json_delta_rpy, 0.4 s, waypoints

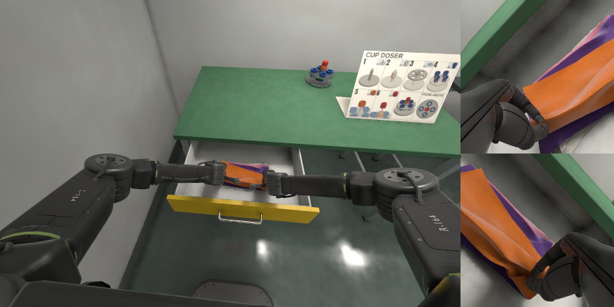R 534 -106 759, 0 0 -100, 100 0 0, 0, tips 13 35 103, 13 48 105, 6 38 53, -8 36 47, -18 35 43. L 554 78 758, 0 0 -100, -100 0 0, 0, tips 13 -34 103, 14 -46 104, 6 -38 52, -8 -36 47, -18 -35 43. Base. Head 5 50. Camera 131 7 1439, 64 6 -77, 9 -100 0

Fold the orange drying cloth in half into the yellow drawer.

{"right": {"position": {"x": 27.2, "y": -0.5, "z": 33.6}, "rotation": {"roll": 0.0, "pitch": -0.1, "yaw": 0.0}, "thumb": {"thumb_x": 1.4, "thumb_y": 11.1, "thumb_z": -4.8}, "index": {"index_x": 2.4, "index_y": -11.7, "index_z": -4.4}, "middle": {"middle_x": 0.0, "middle_y": 0.1, "middle_z": -0.2}, "ring": {"ring_x": -0.1, "ring_y": -0.6, "ring_z": 0.6}, "little": {"little_x": 0.4, "little_y": -0.7, "little_z": 0.1}}, "left": {"position": {"x": 21.5, "y": -0.4, "z": 32.9}, "thumb": {"thumb_x": 0.5, "thumb_y": -9.5, "thumb_z": -3.8}, "index": {"index_x": 2.0, "index_y": 9.2, "index_z": -3.4}, "middle": {"middle_x": -0.1, "middle_y": 0.4, "middle_z": 0.5}, "ring": {"ring_x": -0.1, "ring_y": 0.2, "ring_z": 0.1}, "little": {"little_x": 0.3, "little_y": 0.0, "little_z": 0.1}}, "base": {"forward": 0.1, "left": 0.0, "turn_left": 0.0}}
